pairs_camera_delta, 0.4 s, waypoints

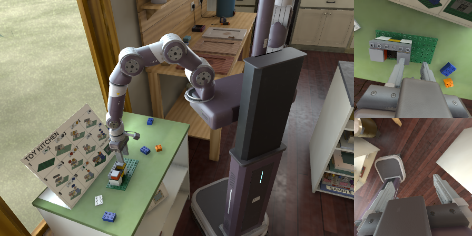R 553 -321 1447, 5 80 60, 91 -28 30, 94. L -259 185 1188, 5 80 60, 27 -59 76, 41. Base. Camera 945, -5 -80 -60

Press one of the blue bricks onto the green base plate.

R: position x=+0 y=+0 z=+1 rotation rx=+0.0 ry=+0.0 rz=+0.0 | L: position x=+82 y=-39 z=+128 rotation rx=+1.3 ry=+19.5 rz=+14.0 grip=+5 | base forward=+0 left=+0 turn_left=+0.0
